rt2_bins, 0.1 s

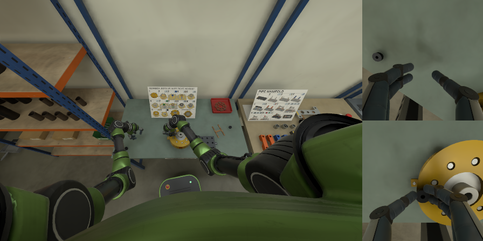R 506 0 904, 0 0 -100, -9 -100 0, 15, tips 0 -19 144, 12 10 145, -12 17 146. L 542 264 918, 0 0 -100, 45 -89 0, 35, tips 0 26 145, 12 -25 147, -12 -26 147. Base. Head -11 60. Camera 102 -11 1827, 49 -9 -87, -19 -98 0

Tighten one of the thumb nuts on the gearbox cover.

0 128 128 132 128 128 128 246 128 119 132 128 134 130 128 136 132 124 136 125 128 128 134 186 128 128 128 128 128 128 128 128 128 128 128 128 128 128
